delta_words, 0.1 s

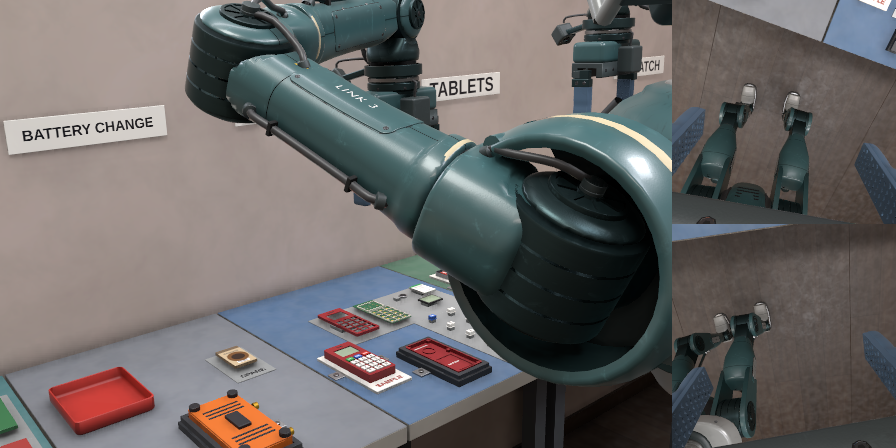R 386 146 1050, 0 100 0, 73 0 68, 110. L 67 189 885, 0 100 0, 73 0 68, 110. Base. Camera 1401, -1 26 97, 100 4 0

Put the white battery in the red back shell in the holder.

R right 0 L right 0 B502497503
